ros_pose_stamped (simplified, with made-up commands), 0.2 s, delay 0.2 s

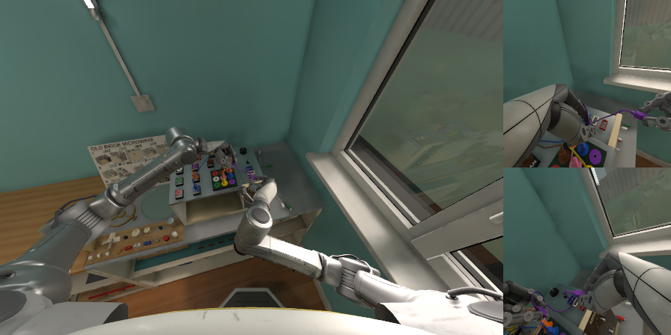R 527 -10 1115, 75 43 -50, 50 -86 1, 1, tips 16 38 134, 17 62 136, 7 48 69, -11 46 61. L 608 83 1110, -21 -43 -88, -86 50 -4, 0, tips 17 -42 133, 18 -63 135, 7 -48 68, -11 -47 60. Base. Head 0 49. Camera 134 1 1636, 66 0 -75, 0 -100 0
right_pose: {position: {x: 0.5267, y: -0.0097, z: 1.1153}, orientation: {x: -0.835, y: -0.226, z: -0.484, w: 0.128}}
right_gripper: {position: 0.0007}
right_thumb: {thumb_x: 0.0165, thumb_y: 0.0383, thumb_z: 0.1345}
right_index: {index_x: 0.0171, index_y: 0.0621, index_z: 0.1356}
right_middle: {middle_x: 0.0075, middle_y: 0.0483, middle_z: 0.0686}
right_ring: {ring_x: -0.0106, ring_y: 0.0459, ring_z: 0.0611}
left_pose: {position: {x: 0.6084, y: 0.0832, z: 1.1105}, orientation: {x: 0.479, y: -0.843, z: 0.141, w: 0.202}}
left_gripper: {position: 0.0000}
left_thumb: {thumb_x: 0.0172, thumb_y: -0.0420, thumb_z: 0.1335}
left_index: {index_x: 0.0182, index_y: -0.0635, index_z: 0.1352}
left_middle: {middle_x: 0.0070, middle_y: -0.0484, middle_z: 0.0676}
left_ring: {ring_x: -0.0108, ring_y: -0.0468, ring_z: 0.0604}
base: {forward: 0.0000, left: 0.0000, turn_left: 0.000}
head: {pan: 0.001, tilt: 0.850}

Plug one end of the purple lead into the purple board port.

right_pose: {position: {x: 0.5261, y: -0.0094, z: 1.1155}, orientation: {x: -0.835, y: -0.227, z: -0.484, w: 0.128}}
right_gripper: {position: 0.0000}
right_thumb: {thumb_x: 0.0173, thumb_y: 0.0467, thumb_z: 0.1320}
right_index: {index_x: 0.0180, index_y: 0.0543, index_z: 0.1332}
right_middle: {middle_x: 0.0072, middle_y: 0.0481, middle_z: 0.0680}
right_ring: {ring_x: -0.0106, ring_y: 0.0462, ring_z: 0.0605}
left_pose: {position: {x: 0.6099, y: 0.0830, z: 1.1120}, orientation: {x: 0.479, y: -0.843, z: 0.142, w: 0.201}}
left_thumb: {thumb_x: 0.0201, thumb_y: -0.0705, thumb_z: 0.1205}
left_index: {index_x: 0.0224, index_y: -0.0346, index_z: 0.1215}
left_middle: {middle_x: 0.0070, middle_y: -0.0484, middle_z: 0.0680}
left_ring: {ring_x: -0.0108, ring_y: -0.0461, ring_z: 0.0604}
head: {pan: -0.001, tilt: 0.850}
